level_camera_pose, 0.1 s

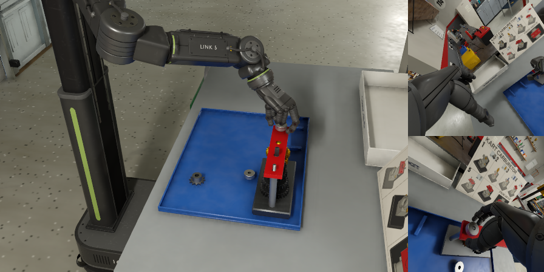R 164 647 949, 0 100 0, 81 0 -58, 38, tips 11 15 104, 21 65 105, 5 65 105, -8 35 51, -18 33 46. L 123 311 1202, 0 100 0, -98 0 22, 81, tips 13 10 103, 18 -89 104, 3 -90 105, -11 -90 102, -24 -88 86. Base. Camera 797, -2 58 82, 100 4 0
R541662487500600500581500442038t500500500i500500500m500500500r500500500l500500500 L531578551500600500402500522081t500500500i500500500m500500500r500500500l500500500 B500500500

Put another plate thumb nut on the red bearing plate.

R540659487500600500579500438038t501500500i500499500m501500500r500499504
